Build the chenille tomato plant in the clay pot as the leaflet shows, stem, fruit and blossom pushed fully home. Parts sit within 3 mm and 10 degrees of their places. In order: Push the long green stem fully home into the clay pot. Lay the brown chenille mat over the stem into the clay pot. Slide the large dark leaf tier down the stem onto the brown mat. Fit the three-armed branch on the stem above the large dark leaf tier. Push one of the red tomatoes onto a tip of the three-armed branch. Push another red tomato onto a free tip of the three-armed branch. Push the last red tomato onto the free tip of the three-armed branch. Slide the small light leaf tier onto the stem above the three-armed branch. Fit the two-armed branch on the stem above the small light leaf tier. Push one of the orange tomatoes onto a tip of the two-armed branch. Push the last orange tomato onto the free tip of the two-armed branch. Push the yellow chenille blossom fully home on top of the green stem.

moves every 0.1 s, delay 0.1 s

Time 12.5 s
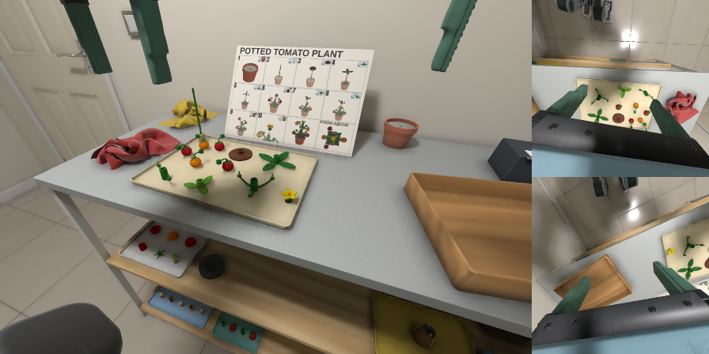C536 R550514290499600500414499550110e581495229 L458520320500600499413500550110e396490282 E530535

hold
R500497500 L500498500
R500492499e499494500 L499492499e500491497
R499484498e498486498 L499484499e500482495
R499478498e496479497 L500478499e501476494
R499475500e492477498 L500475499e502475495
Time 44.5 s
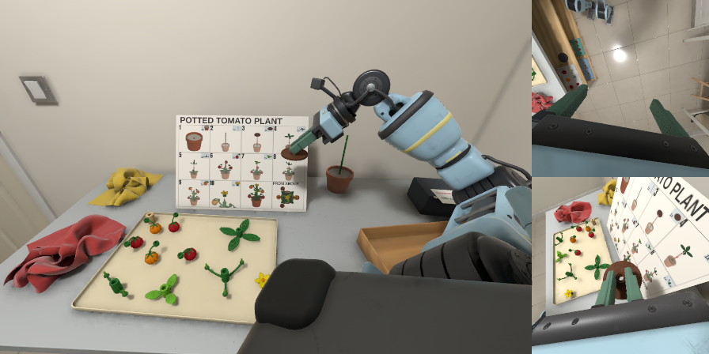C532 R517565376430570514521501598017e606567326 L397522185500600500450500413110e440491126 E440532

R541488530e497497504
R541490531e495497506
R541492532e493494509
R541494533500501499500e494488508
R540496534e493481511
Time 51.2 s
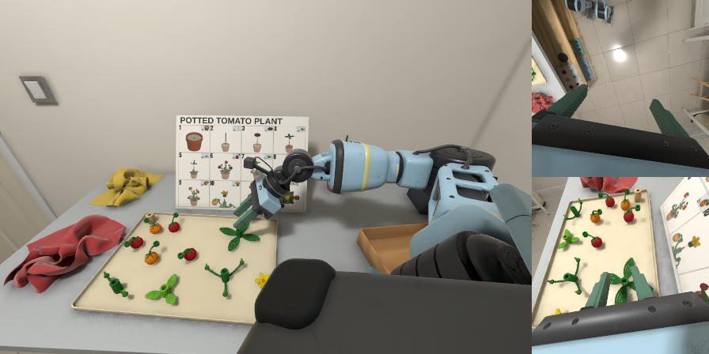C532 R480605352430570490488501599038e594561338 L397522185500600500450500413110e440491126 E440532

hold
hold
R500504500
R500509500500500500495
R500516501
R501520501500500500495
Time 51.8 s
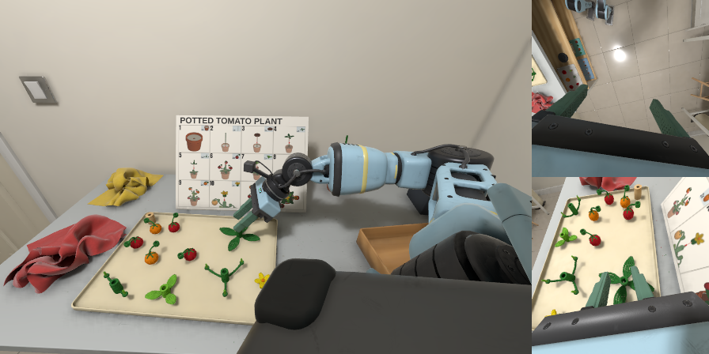C532 R480608352430570490488501599037e593561338 L397522185500600500450500413110e440491126 E440532

R501518500
R500513500
R500506500
hold
hold
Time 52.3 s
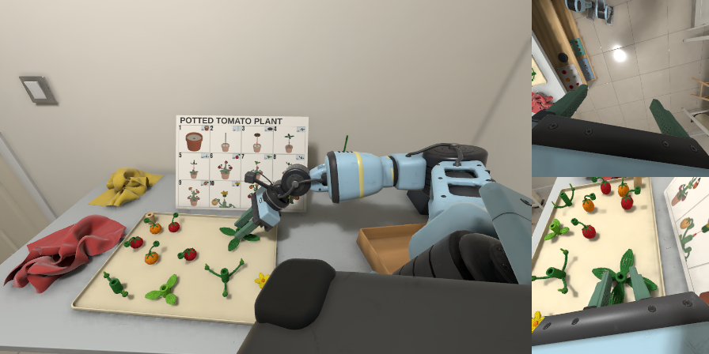C532 R480615352430570490488501599032e592560339 L397522185500600500450500413110e440491126 E440532

hold
R500500500500500500481
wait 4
R500500500500500500495
hold
hold
R500494500
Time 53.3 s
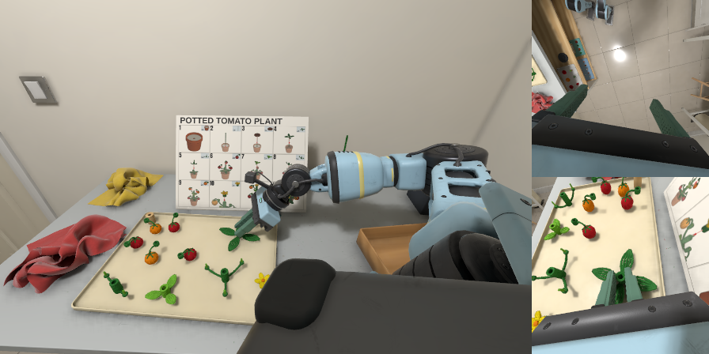C532 R480615352430570490488501599017e592560339 L397522185500600500450500413110e440491126 E440532

R502487501
R509477505500502500500e511507491
R519470509500504500500e519511484
R528466514500507500500e523513479
R535466518500510500500e524512476
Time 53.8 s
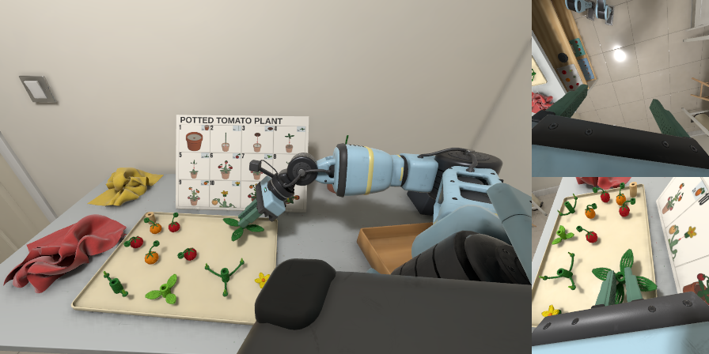C532 R484606354429570493491501600017e597563335 L397522185500600500450500413110e440491126 E440532

R538466519500511500500e521513476
R538466519500512500500
R538466520500512500500
R538466520500512500500
R538466520500512500500e509505487
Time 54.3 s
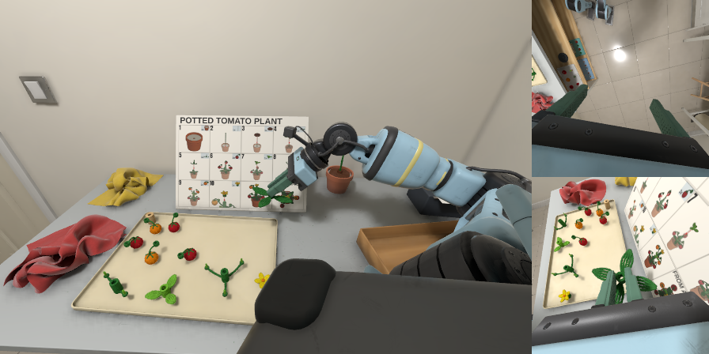C532 R504587364429570507511501599017e608568323 L397522185500600500450500413110e440491126 E440532

R538466520500511500500e506503491
R538466521500511500500e504501494
R538467522500512500500e503499496
R538469523500512500500e501497499
R539471525500512499500e501493501
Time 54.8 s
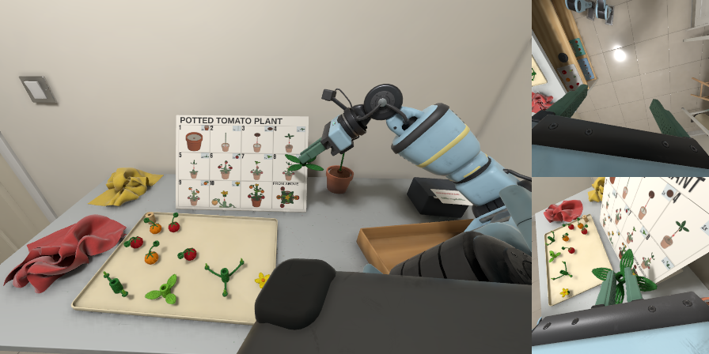C532 R525569375432570523532501595017e612570318 L397522185500600500450500413110e440491126 E440532

R539473527500512499500e499492504
R539477530500512500500e498493505
R539481533500512500500e498492505
R538486536500512500500e496491508
R536492540501512500500e495491509
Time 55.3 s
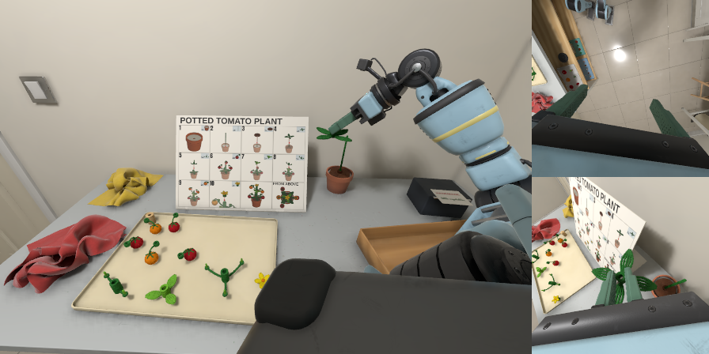C532 R546555391439570536552501585017e611566320 L397522185500600500450500413110e440491126 E440532

R534500543501512499500e494493509
R527509540501510499500e494494509
R520516533500508500500e496497506
R511517520e499501501
R504515508
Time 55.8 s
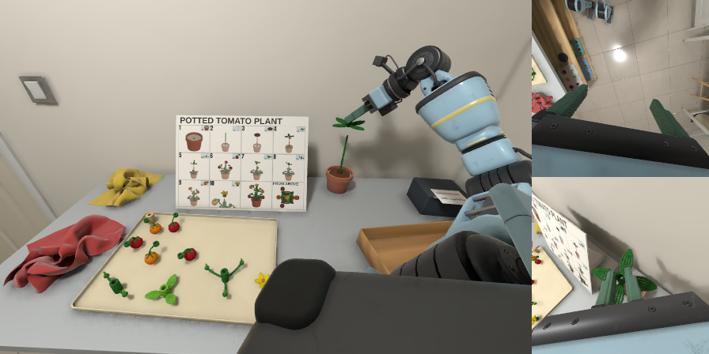C532 R563556411446570547567502574017e608562324 L397522185500600500450500413110e440491126 E440532

R501508502
hold
hold
R499505500
R500509500500501499500
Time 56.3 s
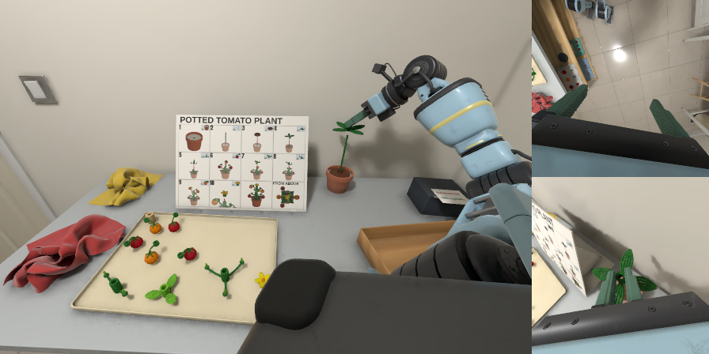C532 R564560413447570548568501573017e609563323 L397522185500600500450500413110e440491126 E440532

R500512500
R500513500500500500500
R500515500
R500519501
R500527500e503511493
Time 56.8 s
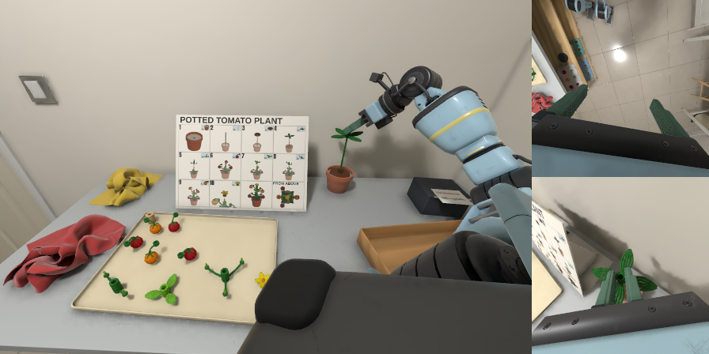C532 R564566413448570548568501573017e610565321 L397522185500600500450500413110e440491126 E440532

R500535500e504514490
R500540500e504515489
R500541500e504513489
R500537500e502512492
R500531500
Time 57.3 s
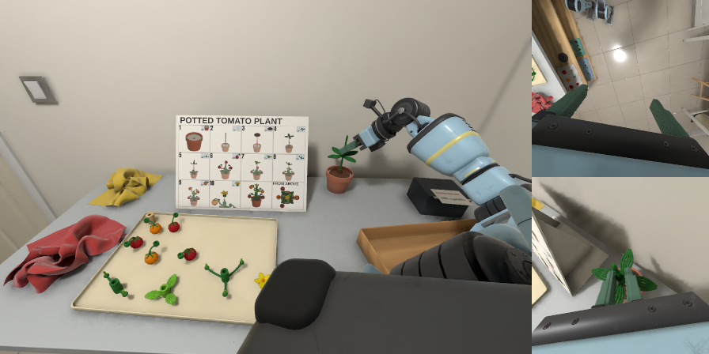C532 R564585414448570549569501573017e612571316 L397522185500600500450500413110e440491126 E440532

R500521500
R500513500
R500506500
hold
hold
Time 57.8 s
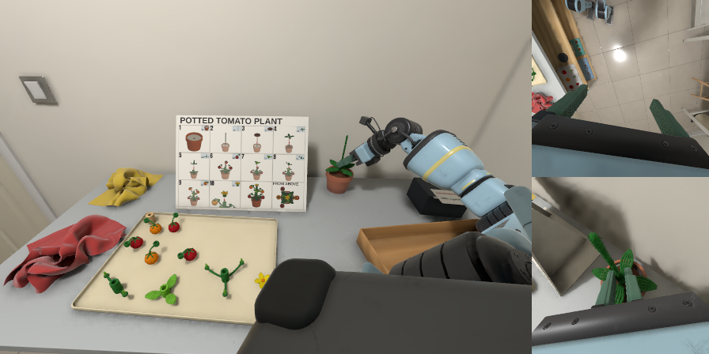C532 R564596414448570549569501573017e613574314 L397522185500600500450500413110e440491126 E440532

R500500500
R500500500500500500515
hold
hold
hold
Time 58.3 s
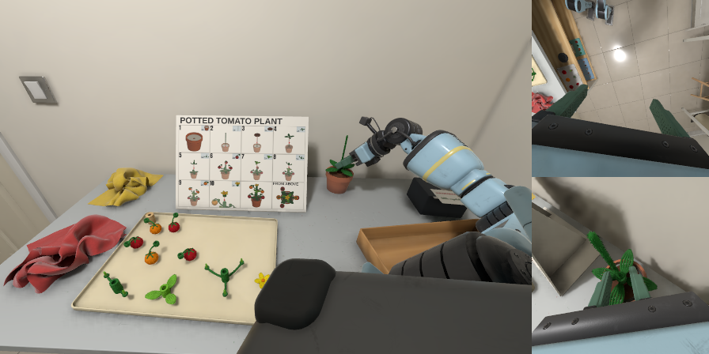C532 R564596414448570549569501573032e613574314 L397522185500600500450500413110e440491126 E440532

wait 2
R503496497
R505491493
R505486484500499500500
R502483474500496500500e508502485
R489488465500486500500e505507487
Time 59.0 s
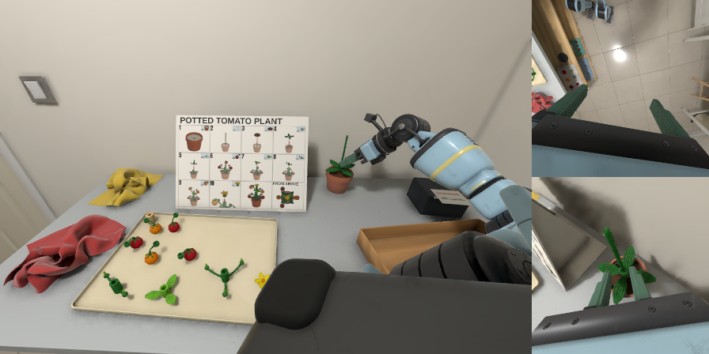C532 R565591409447570548568500574032e615574311 L397522185500600500450500413110e440491126 E440532

R476495459500475500500e502508492
R468500456500470500500e500505497
R466501456500468500500e498505501
R465501456499468500500e496504505
R465501456499468500503e494502510
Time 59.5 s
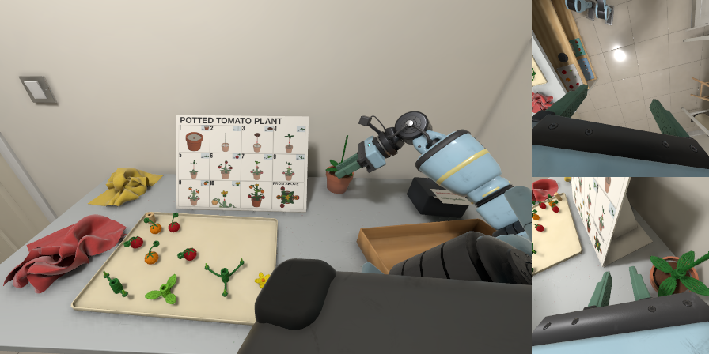C532 R552589386432570519527500596032e616577307 L397522185500600500450500413110e440491126 E440532

R464501457500468500500
R463503459500468501500e496488514
R463503460499468501500
R462504460499468500500
R461504461500468500500e484492527
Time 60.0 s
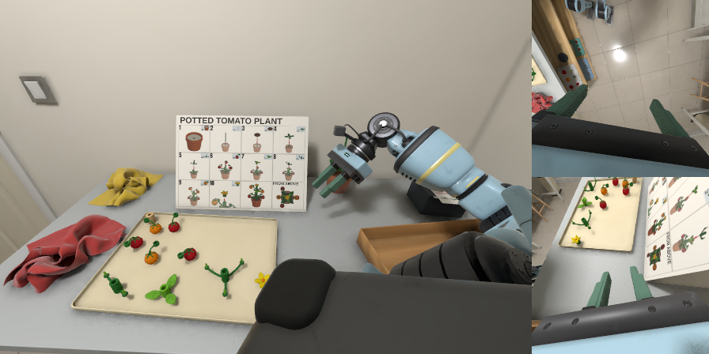C532 R532591363432570478469500595035e613574314 L397522185500600500450500413110e440491126 E440532

R461504462500469500500e480491530
R461504463500469500500e476487533
R461505465499469500503e471483536
R460506466499470500500
R459506467500470500500
